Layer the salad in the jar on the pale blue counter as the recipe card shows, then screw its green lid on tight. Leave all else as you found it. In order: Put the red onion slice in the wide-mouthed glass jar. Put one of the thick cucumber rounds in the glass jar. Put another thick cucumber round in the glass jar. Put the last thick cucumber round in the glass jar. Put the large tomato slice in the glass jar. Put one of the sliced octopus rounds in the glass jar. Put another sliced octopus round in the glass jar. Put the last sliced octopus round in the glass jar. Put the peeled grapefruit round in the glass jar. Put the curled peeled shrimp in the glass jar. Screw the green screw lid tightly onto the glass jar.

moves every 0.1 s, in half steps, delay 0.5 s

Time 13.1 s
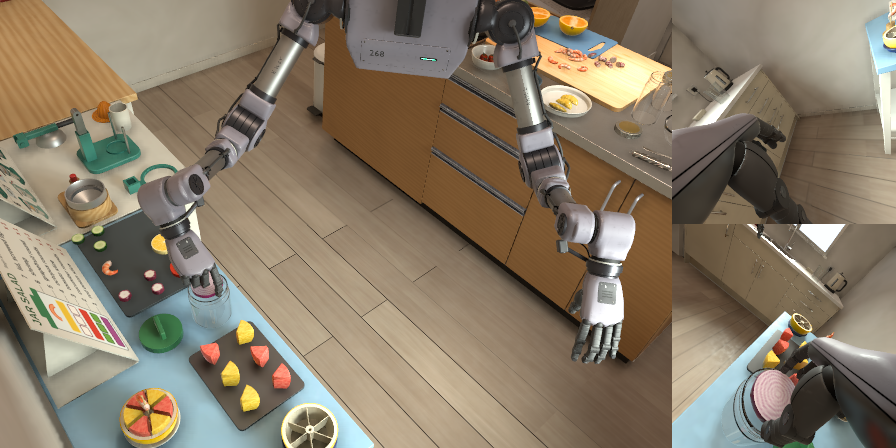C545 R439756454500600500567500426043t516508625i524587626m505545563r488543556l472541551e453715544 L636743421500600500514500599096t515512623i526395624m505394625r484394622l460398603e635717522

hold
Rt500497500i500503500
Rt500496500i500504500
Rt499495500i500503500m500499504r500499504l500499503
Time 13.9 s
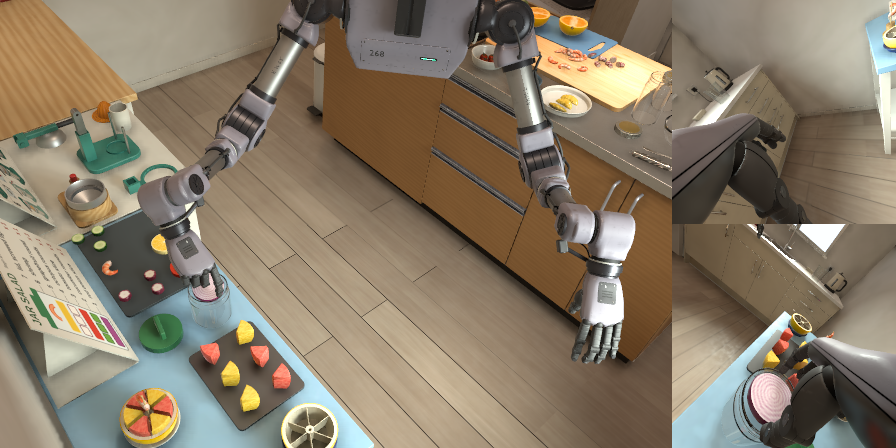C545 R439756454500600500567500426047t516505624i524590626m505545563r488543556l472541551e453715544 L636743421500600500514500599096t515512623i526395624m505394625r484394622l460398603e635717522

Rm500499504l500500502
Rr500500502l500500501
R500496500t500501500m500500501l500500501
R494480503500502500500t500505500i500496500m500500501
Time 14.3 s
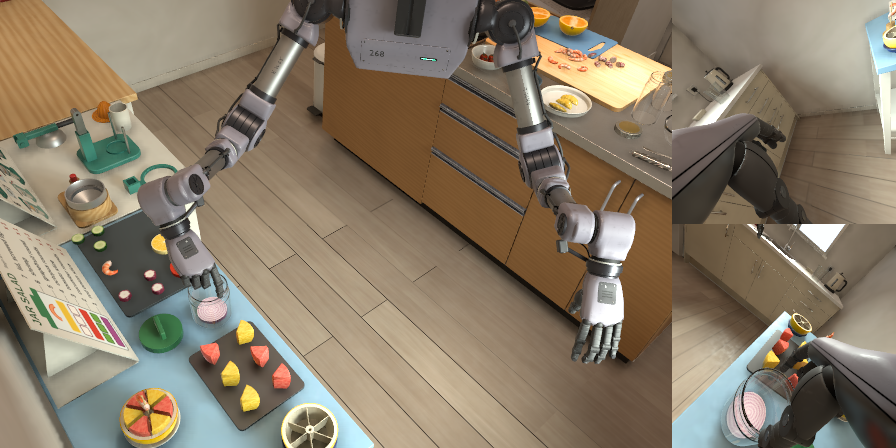C545 R439756454500600500567500426052t515501625i525592626m505544568r489540561l473538556e453715544 L636743421500600500514500599096t515512623i526395624m505394625r484394622l460398603e635717522

R482464512500506502500t500508500i499493500
R451472530499514506500t500510500i499490500
R425492546497522508500t500511500i499490500
R411504556497526508500t500510500i499490500
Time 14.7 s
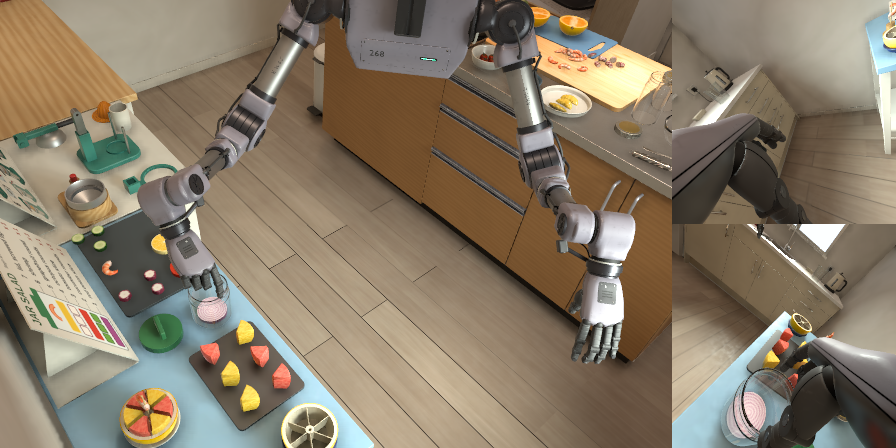C545 R439756454500600500567500426054t515499625i525593626m505543573r489540565l473538559e453715544 L636743421500600500514500599096t515512623i526395624m505394625r484394622l460398603e635717522

R409506556497528508500t500501500i500499500
R410510554497528510500t500505499i500495499m500500498r500500499l500500499
R412516554496528512500t500499500m500501500r500500501l500500501
R414522555496530512500t500502500m500500501r500500501l500500501
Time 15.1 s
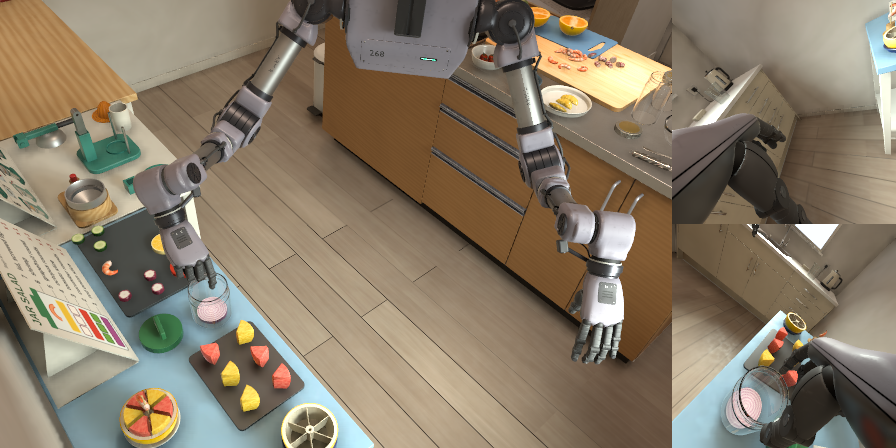C545 R434751457497600500563501422043t515507625i524587626m505543574r489540566l473538559e448714548 L636743421500600500514500599096t515512623i526395624m505394625r484394622l460398603e635717522

R412526554496532512500i500499500m500500501r500500501l500500501
R414526553496532512500t500506500i500495500m500500499r500500498l500500499
R414526553496532512500t500502500i500499501m500500499r500500499l500500499
R414528553496532514500t500503500i500497500
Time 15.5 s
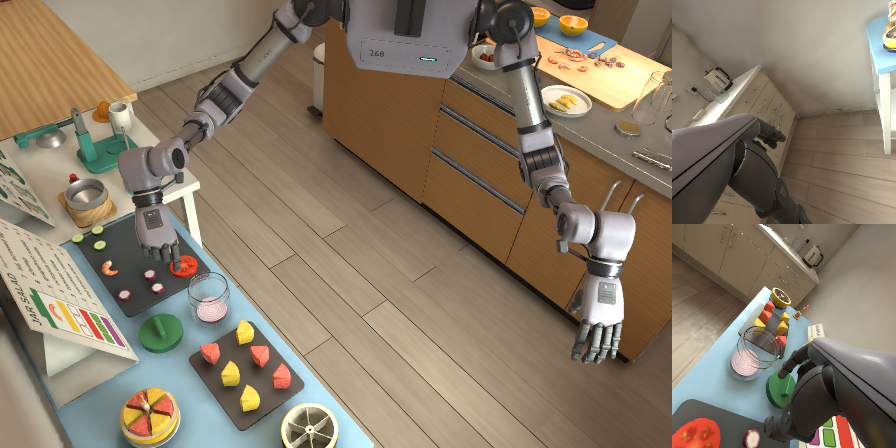C545 R414752469491600499545503411033t515514624i523580626m505543574r489540566l473538559e435709565 L636743421500600500514500599096t515512623i526395624m505394625r484394622l460398603e635717522

R414528551496532514500t500499500i500502500m500500501r500500501
R416528551496532512500
R414526553496532512500
R414528553496532514500
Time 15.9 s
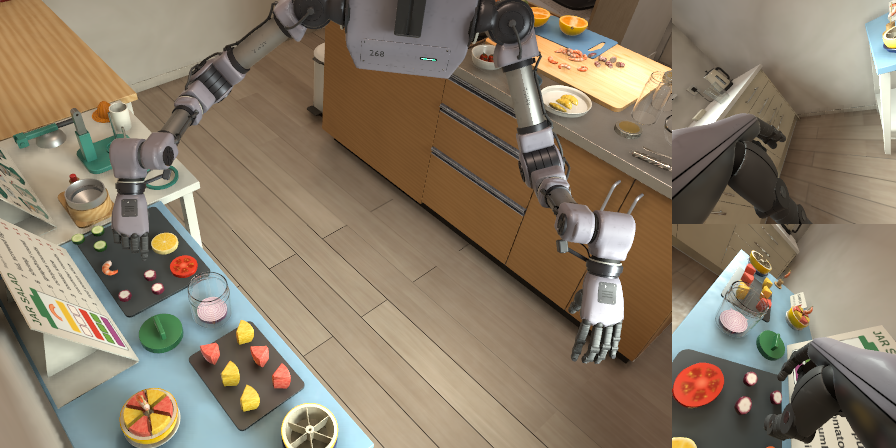C545 R394757481482598499522503403028t515516624i523575625m505544574r489540566l473538560e428703579 L636743421500600500514500599096t515512623i526395624m505394625r484394622l460398603e635717522

R414528551496532514500
R414530551496534512500
R414528551498532512500
R434522539499526510500
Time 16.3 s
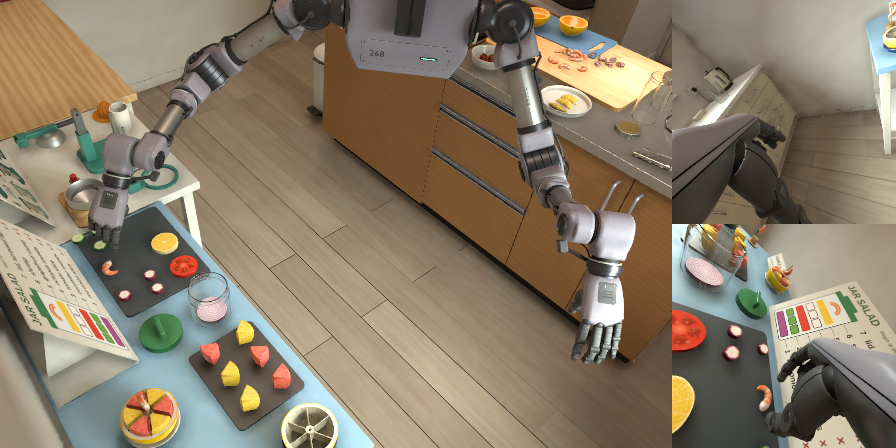C545 R372764495473596503494501400026t515518624i523575625m505544574r489540566l473538559e426699586 L636743421500600500514500599096t515512623i526395624m505394625r484394622l460398603e635717522

R454516528499518508500
R476510513499510506500
hold
hold
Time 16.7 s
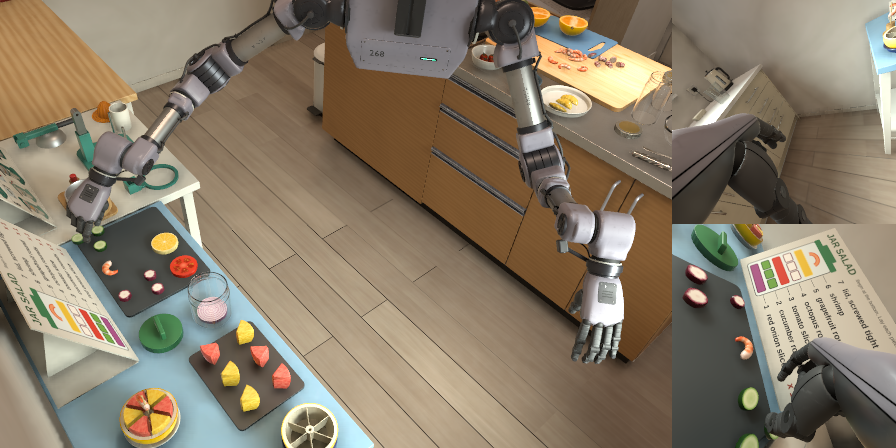C545 R355769505467594507473497404027t515517624i523575625m505544574r489540566l473538559e427701585 L636743421500600500514500599096t515512623i526395624m505394625r484394622l460398603e635717522

R500500500
R500502498
R501518492
R502534484
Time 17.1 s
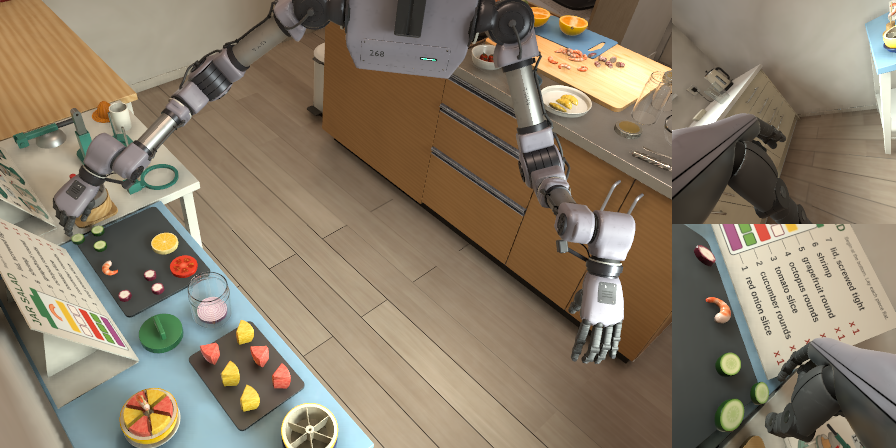C545 R344772511463592511459494409027t515517624i523575625m505544574r489540566l473538559e428703580 L636743421500600500514500599096t515512623i526395624m505394625r484394622l460398603e635717522

R500538486
R497534495
R498522502
hold
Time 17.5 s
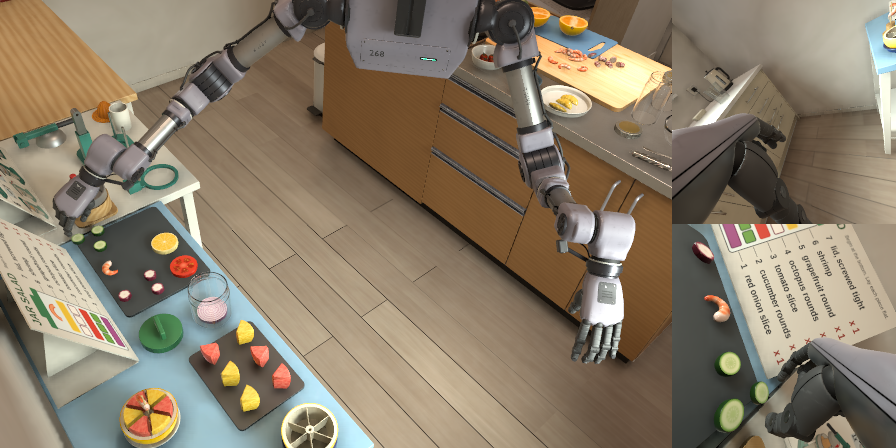C545 R344772511463592511459494409027t515517624i523575625m505544574r489540566l473538559e429703579 L636743421500600500514500599096t515512623i526395624m505394625r484394622l460398603e635717522

R500500500
hold
Rt500502500i500499500
Rt500505500i500496500
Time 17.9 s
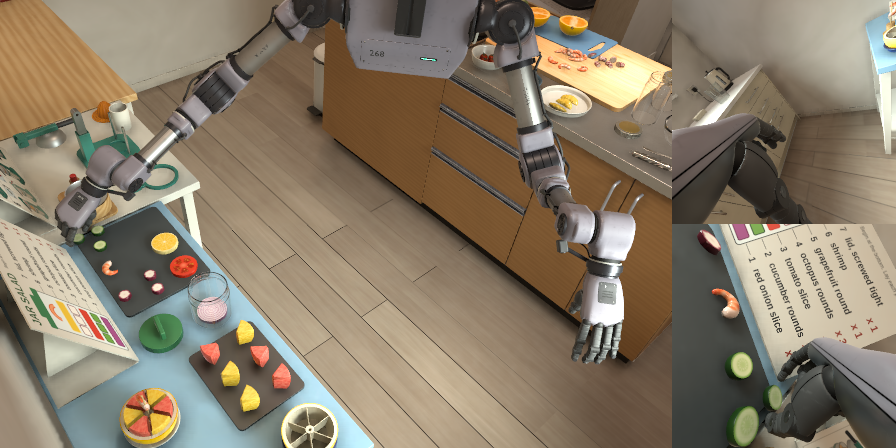C545 R344780509463592511459494409027t515517624i523575625m505544574r489540566l473538559e432706570 L636743421500600500514500599096t515512623i526395624m505394625r484394622l460398603e635717522

Rt500505500
Rt500505500i500496500
Rt500504500i500496500
Rt500504500i500496500
Rt500504500i500496500
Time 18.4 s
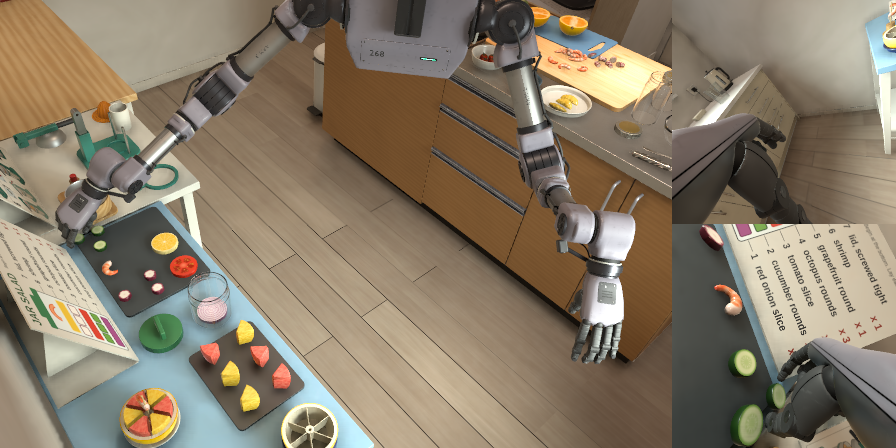C545 R344781509463592511459494409025t515519625i523574625m505544574r489540566l473538559e432706569 L636743421500600500514500599096t515512623i526395624m505394625r484394622l460398603e635717522

Rt500501500i500500501
Rt500504499i500496499m500500499r500500499
Rt500508498i499492498m500500497r500500497l500500498
R500496500t501510498i499490497
